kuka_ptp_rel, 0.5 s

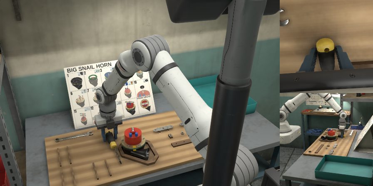R joints -20 48 92 0 40 -160, 613 202 891, 0 0 -100, 0 -100 0, 41. Torso joints 565. Base. Camera -400 420 1704, 82 -29 -50, -34 -94 -1

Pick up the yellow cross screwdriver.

PTP_REL {A1 -0.01, A2 -0.01, A3 -0.09, A4 0.03, A5 0.07, A6 -0.08}
GRIP(28.2)
